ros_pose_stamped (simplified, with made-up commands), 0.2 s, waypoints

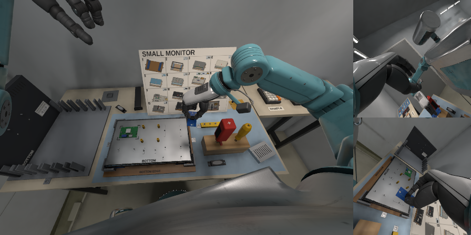R 367 -143 212, -1 0 -100, 43 90 0, 3, tips 15 34 124, 16 57 125, 6 45 63. L 404 58 486, -46 -46 -76, 53 54 -65, 34, tips 15 -22 124, 21 -72 125, 4 -71 125. Base. Head -16 54. Camera 134 -21 566, 56 -16 -82, -27 -96 0
right_pose: {position: {x: 0.3672, y: -0.1430, z: 0.2125}, orientation: {x: -0.221, y: -0.975, z: 0.000, w: 0.006}}
right_gripper: {position: 0.0026}
right_thumb: {thumb_x: 0.0152, thumb_y: 0.0335, thumb_z: 0.1240}
right_index: {index_x: 0.0159, index_y: 0.0575, index_z: 0.1250}
right_middle: {middle_x: 0.0062, middle_y: 0.0447, middle_z: 0.0631}
left_pose: {position: {x: 0.4038, y: 0.0580, z: 0.4862}, orientation: {x: -0.357, y: -0.867, z: 0.320, w: 0.134}}
left_gripper: {position: 0.0342}
left_thumb: {thumb_x: 0.0150, thumb_y: -0.0223, thumb_z: 0.1241}
left_index: {index_x: 0.0210, index_y: -0.0715, index_z: 0.1255}
left_middle: {middle_x: 0.0041, middle_y: -0.0714, middle_z: 0.1252}
base: {forward: 0.0000, left: 0.0000, turn_left: 0.000}
head: {pan: -0.272, tilt: 0.951}

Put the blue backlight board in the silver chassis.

right_pose: {position: {x: 0.3648, y: -0.1424, z: 0.2133}, orientation: {x: -0.221, y: -0.975, z: 0.000, w: 0.001}}
right_gripper: {position: 0.0000}
right_thumb: {thumb_x: 0.0165, thumb_y: 0.0437, thumb_z: 0.1212}
right_index: {index_x: 0.0179, index_y: 0.0473, index_z: 0.1215}
right_middle: {middle_x: 0.0061, middle_y: 0.0448, middle_z: 0.0630}
left_pose: {position: {x: 0.4000, y: 0.0592, z: 0.4876}, orientation: {x: -0.358, y: -0.867, z: 0.320, w: 0.132}}
left_gripper: {position: 0.0344}
left_thumb: {thumb_x: 0.0148, thumb_y: -0.0223, thumb_z: 0.1241}
left_index: {index_x: 0.0210, index_y: -0.0719, index_z: 0.1248}
left_middle: {middle_x: 0.0041, middle_y: -0.0719, middle_z: 0.1254}
base: {forward: -0.0382, left: 0.0238, turn_left: -0.070}
